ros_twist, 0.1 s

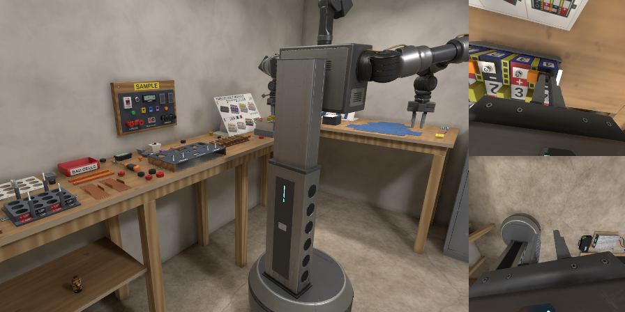R 500 -291 1032, 0 0 -100, 38 -92 0, 27. L 512 670 977, 0 0 -100, 99 10 0, 9. Base. Camera -1126 -727 1321, 63 71 -30, 75 -67 0

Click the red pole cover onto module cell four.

right_twist: {linear: {x: 0.000, y: 0.000, z: 0.000}, angular: {x: 0.00, y: 0.00, z: 0.00}}
right_gripper: {position: 0.027}
left_twist: {linear: {x: -0.004, y: -0.002, z: -0.001}, angular: {x: -0.02, y: -0.07, z: -2.13}}
left_gripper: {position: 0.000}
cmd_vel: {linear: {x: 0.000, y: 0.000}, angular: {z: 0.00}}
